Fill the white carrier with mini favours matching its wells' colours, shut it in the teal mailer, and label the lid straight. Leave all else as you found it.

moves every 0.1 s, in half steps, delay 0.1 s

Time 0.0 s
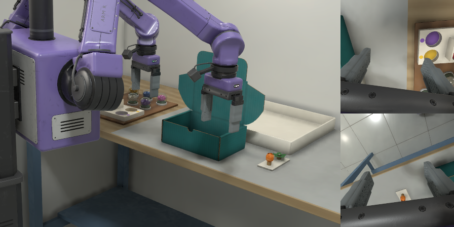C519 R542617580500600500438500578094e469521578 L488627684500600500438500578094e422525665

hold
R500496500 L500496500
R500486500e500486500 L500486500e500486500
R500470500e500470500 L500470500e500470500
R500452500e500454500 L500452500e500454500
R500440500e497446497 L500438500e496446499
R500436500e495446498 L500436500e496444499
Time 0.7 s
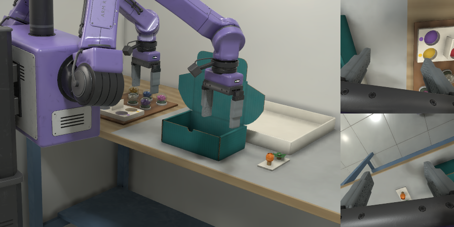C519 R542613580500600500438500578094e468517578 L488623684500600500438500578094e421521665

R500440500e497446499 L500440500e497446499
R500446500e498446501 L500446500e500446500
R500446500e500446500 L500446500e500446500
R500446500e500446500 L500446500e500446500
R500446500e500446500 L500448500e500446500
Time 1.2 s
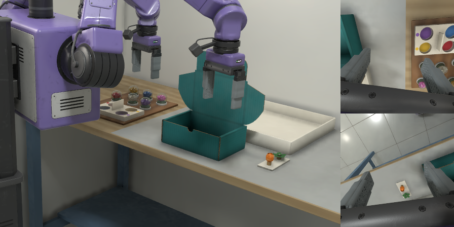C519 R542600580500600500438500578094e468504578 L489609684500600500438500578094e421507665

R500446500e500446500 L498448501e500446500
R500448500e500446500 L498448501e500446500
R500448500e500446500 L500448500e500446500
R500450500e503446501 L500450500e502448499
R498458501e505448502 L500458500e505450502
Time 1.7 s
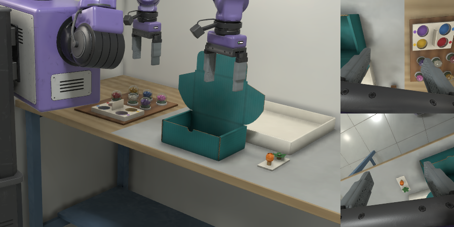C519 R542589580500600500438500578094e468494578 L488599684500600500438500578094e421498665

R500472500e505460502 L500472500e505462502
hold
L500496500
hold
hold
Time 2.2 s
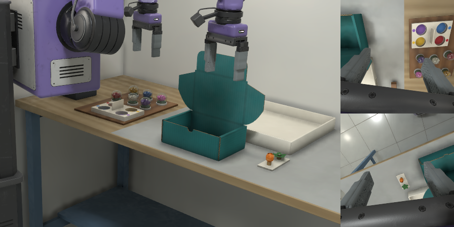C519 R542584580500600500438500578094e469487578 L488594684500600500438500578094e422492665

hold
L493504505500498500500
L482510510500496500500
L465524523500492500500
L449536535500490500500
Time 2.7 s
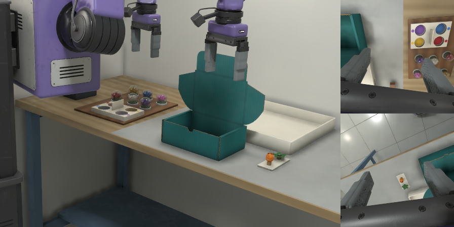C519 R542584580500600500438500578094e469487578 L486595685500600500436500577094e421491666

L433548544500486500500
L421556553500482500500
L416560557500480500500
L414560557500480500500
L421556553500482500500
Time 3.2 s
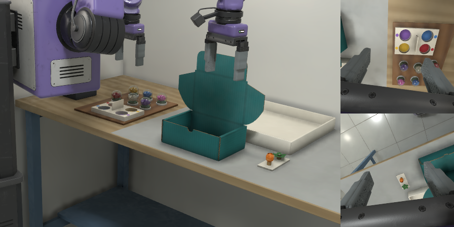C519 R542584580500600500438500578094e469487578 L472606695500600500428500570094e418491670

L429548546502486499500
L447536535503488501500
L464524523503492501500
R499500498 L481514511
hold
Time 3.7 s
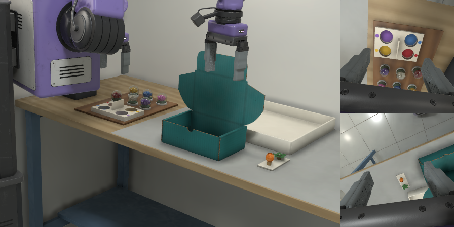C519 R542584580500600500438500578094e469487578 L460615703500600500422500563094e416493676

hold
hold
L498504513500500500460
L498512526500500500460
L497526552500498500472
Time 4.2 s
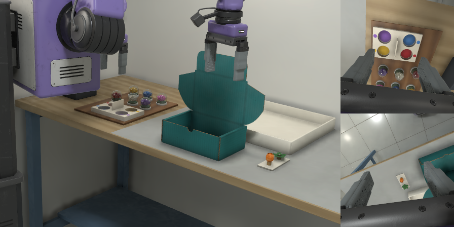C519 R542584580500600500438500578094e469487578 L459615705500600500422500562054e416494677

L495540572
L495548589500498500500
L494554597500498500500
L492554600500498500500
L492554600500496500500
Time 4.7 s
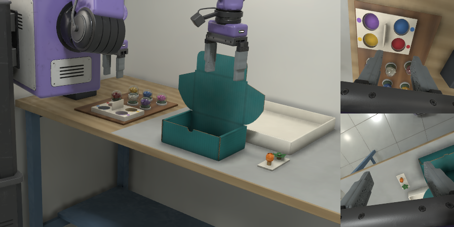C519 R542584580500600500438500578094e469487578 L458625722500600500421500561052e419503690

L492552598
L493550591
L496540573
L497528554502498499500
L500514530
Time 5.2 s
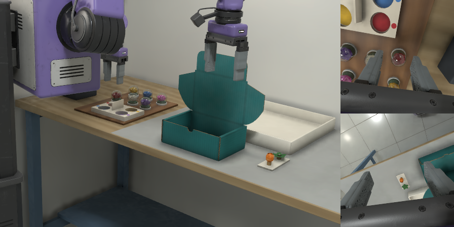C519 R542584580500600500438500578094e469487578 L457635740499600499420500560052e420516701

hold
hold
hold
hold
hold
L504510505
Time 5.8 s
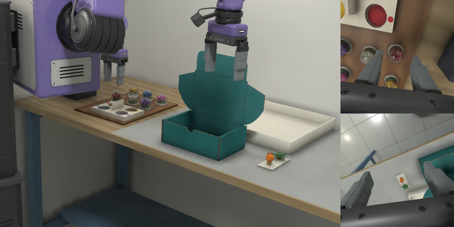C519 R542584580500600500438500578094e469487578 L457636741500600500420500560052e420517701

L508520510
L512538517
L515548520
L512556517
L508554510
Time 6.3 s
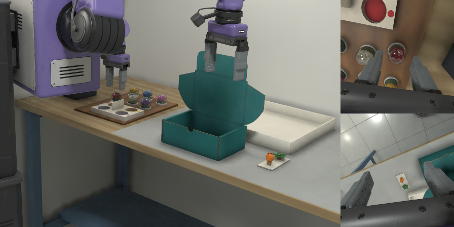C519 R542584580500600500438500578094e469487578 L459643744499600500420500560052e423524704

L503546503
L500534500501502497500
L500520500
hold
L500502500500500500500
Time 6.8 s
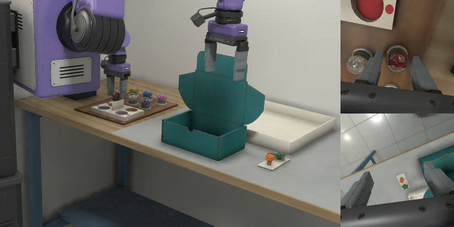C519 R542584580500600500438500578094e469487578 L459650745500600500420500560052e424529706

L500500500500500500496
hold
L500500500500500500496
hold
L500500500500500500496
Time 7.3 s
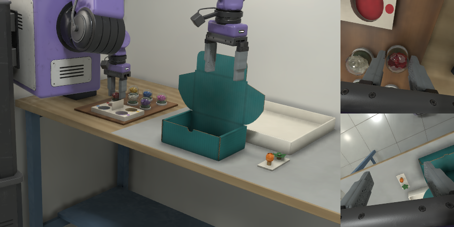C519 R542584580500600500438500578094e469487578 L460650745500600500420500560044e424529706

hold
L499500498500500500496
hold
L500500500500500500496
L500500500500500500505
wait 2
L500488500
L500474500
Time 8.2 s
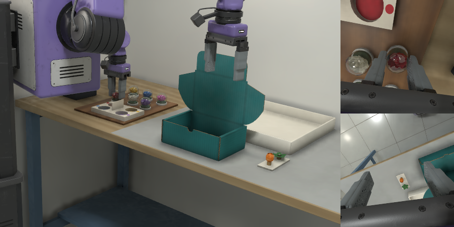C519 R542584580500600500438500578094e469487578 L460650745500600500420500560040e424529706

L500450500
L501432496
L500426481
L499430460
L498452433e492440465
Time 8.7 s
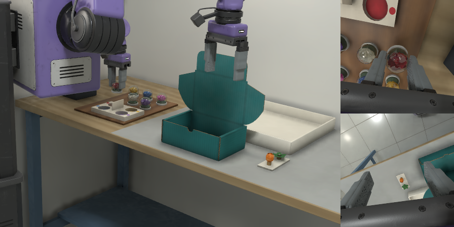C519 R542584580500600500438500578094e469487578 L460637742501600500420500560040e421519702

L497472412e501448461
L498496403e510462463
L498510410
L499516429
L500514451
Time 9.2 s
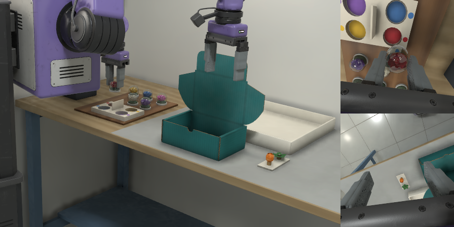C519 R542584580500600500438500578094e469487578 L459635725500600501420500560040e423511694

L500508475
hold
hold
hold
L502506499
L502516499
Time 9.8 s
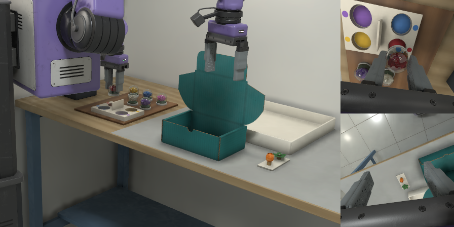C519 R542584580500600500438500578094e469487578 L459636721500600500420500560040e424510693

L502534499
L500548500
L500552500
L500550500501500502500
L500538500
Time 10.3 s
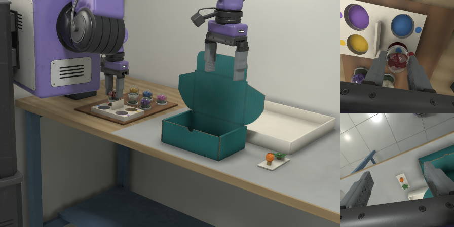C519 R542584580500600500438500578094e469487578 L459643721500600500420500560040e427515695

L500528500
L500514500
L499506498500500500510
L500500500500500500507
hold
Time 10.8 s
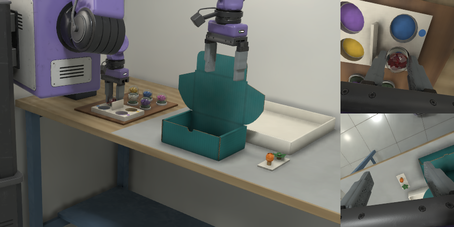C519 R542584580500600500438500578094e469487578 L459649721499600500420499560049e430520697

hold
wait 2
L498490501
L498478501
L502456506
L505440513500500500505
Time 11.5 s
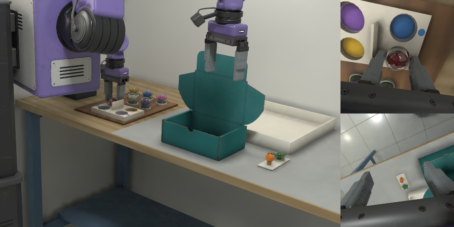C519 R542584580500600500438500578094e469487578 L459647722499600500420499560047e429517696

L512436536
L518446559
L526466586
L530482606
L534494615
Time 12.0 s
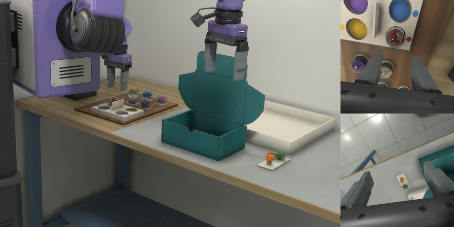C519 R542584580500600500438500578094e469487578 L463636732499600500420499560052e424516698

L534500617
L533500613
L533500607
L526500586
L520500563
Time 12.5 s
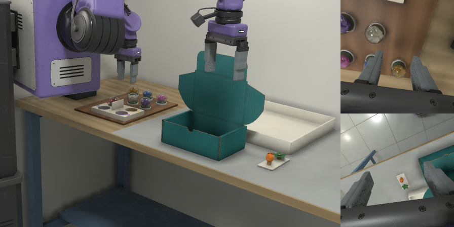C519 R542584580500600500438500578094e469487578 L470636756499600500420499560052e426532706

L510500535
hold
hold
hold
hold
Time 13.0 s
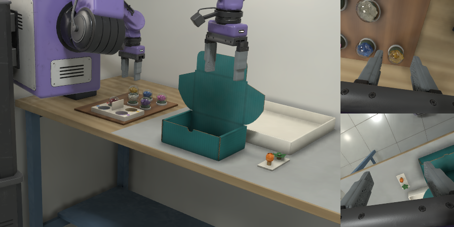C519 R542584580500600500438500578094e469487578 L471636762499600500420499560052e426536707

hold
L506510506
L511520513499500498500
L515536518
L517548524
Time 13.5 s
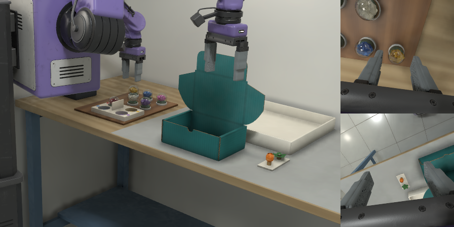C519 R542584580500600500438500578094e469487578 L473638763500600500420500560052e427540708

L513556519
L508556510
L503546503
L500534500
L500520500
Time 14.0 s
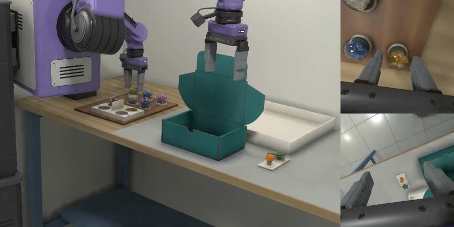C519 R542584580500600500438500578094e469487578 L474649766500600500420500560052e429553708

hold
hold
L500500500500498500496
hold
L500500500500500500496
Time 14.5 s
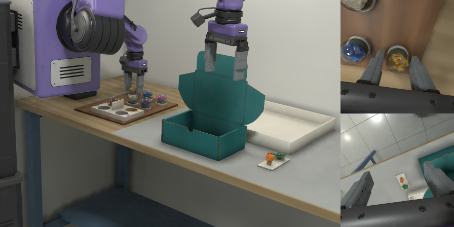C519 R542584580500600500438500578094e469487578 L474650766500600500420500559048e429554708

hold
L500500500500500500496
hold
L500498500500500500496
hold
L500498500500500500496
